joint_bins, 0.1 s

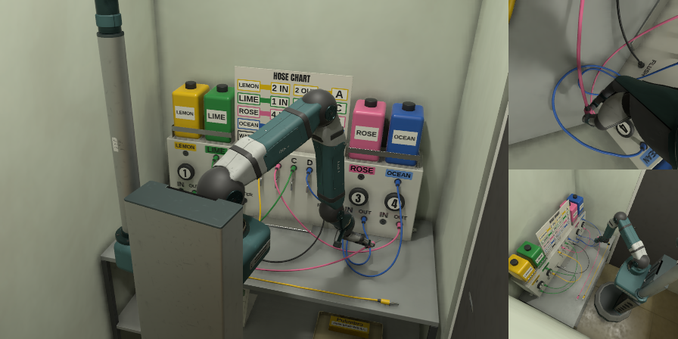R joints 25 60 112 -36 -102, 554 -269 125, 34 -81 -48, 60 58 -55, 3, tips 15 35 124, 15 61 126, 6 45 63. Torso joints 820. Base. Camera -816 -519 1072, 80 39 -45, 45 -89 1

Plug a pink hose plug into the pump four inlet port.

127 126 123 136 114 0 128 128 128 128 128 128 128 128 128 128 128 128 128
